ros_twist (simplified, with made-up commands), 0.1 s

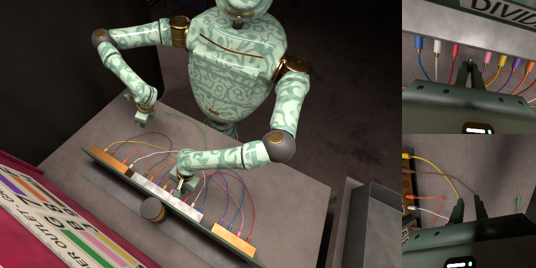R 379 -257 116, 9 -24 -97, -95 -32 -1, 24. L 541 63 59, 25 -1 -97, -1 -100 1, 11. Base. Camera 688 207 842, -47 -23 -85, -50 86 4

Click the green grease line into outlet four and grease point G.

right_twist: {linear: {x: 0.000, y: 0.000, z: 0.000}, angular: {x: 0.00, y: 0.00, z: 0.00}}
right_gripper: {position: 0.024}
left_twist: {linear: {x: 0.018, y: -0.001, z: 0.001}, angular: {x: 0.00, y: 0.00, z: 0.00}}
left_gripper: {position: 0.000}
cmd_vel: {linear: {x: 0.000, y: 0.000}, angular: {z: 0.00}}
